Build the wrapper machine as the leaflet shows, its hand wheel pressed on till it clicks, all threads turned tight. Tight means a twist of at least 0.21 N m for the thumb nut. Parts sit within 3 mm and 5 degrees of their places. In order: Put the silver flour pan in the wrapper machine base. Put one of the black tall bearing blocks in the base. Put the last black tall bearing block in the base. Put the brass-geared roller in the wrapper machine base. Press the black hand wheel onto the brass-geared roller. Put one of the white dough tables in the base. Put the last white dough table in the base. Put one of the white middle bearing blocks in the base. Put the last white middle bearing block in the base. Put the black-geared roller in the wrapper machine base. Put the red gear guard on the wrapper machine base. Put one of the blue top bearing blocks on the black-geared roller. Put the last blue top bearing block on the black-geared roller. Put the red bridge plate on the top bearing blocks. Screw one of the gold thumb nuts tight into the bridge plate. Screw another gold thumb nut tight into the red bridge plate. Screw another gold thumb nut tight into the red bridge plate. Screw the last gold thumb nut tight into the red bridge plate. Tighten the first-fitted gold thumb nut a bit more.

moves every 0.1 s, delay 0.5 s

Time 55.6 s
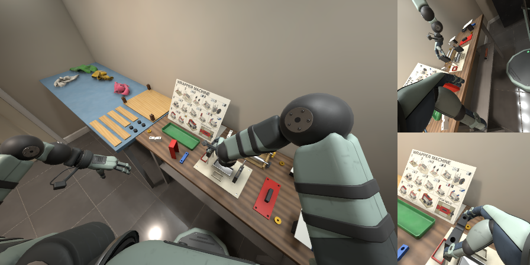C549 R518638346455582535560499580070t513499605i520582606m505581605r492536547e548537288 L415630310500600500403500476081t513509604i520412605m505411605r492466555e375580246

R502522499e505524507
R502518499
R501513499
R501508499
R501505499
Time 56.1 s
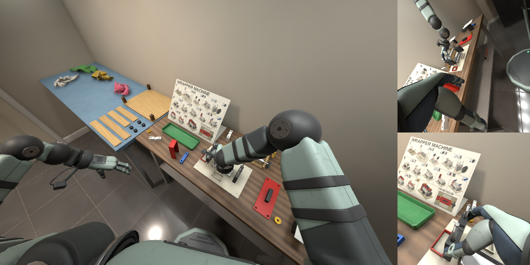C549 R518652346456583535560499580070t513499605i520582606m505581605r492536547e549550294 L415630310500600500403500476081t513509604i520412605m505411605r492466555e375580246

hold
Rt499535498i499481501m500481499
hold
hold
Rt499518501i499490501m500491500
